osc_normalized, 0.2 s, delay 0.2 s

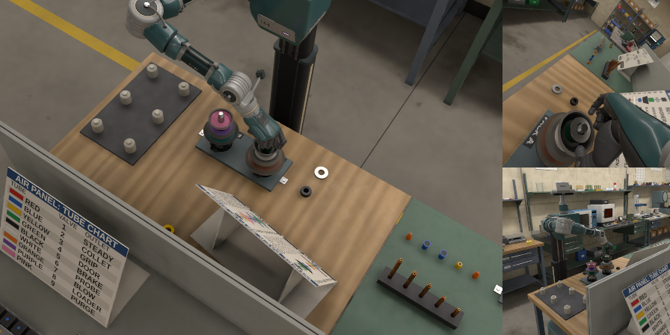R 373 165 1022, -1 0 -100, 0 100 0, 39, tips 13 10 114, 15 84 115, 6 44 74, -10 40 65, -21 39 58. Base. Camera 1266 632 2506, -45 -26 -85, -55 83 4

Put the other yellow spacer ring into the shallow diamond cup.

[0.022, -0.071, 0.011, 0.019, 0.063, -0.206, 0.21, 0.000, 0.000, 0.000, 0.000, 0.000, 0.000, 0.000, 0.000, 0.000, 0.000, 0.000, 0.000, 0.000, 0.000, 0.000, 0.000, 0.000, 0.000]
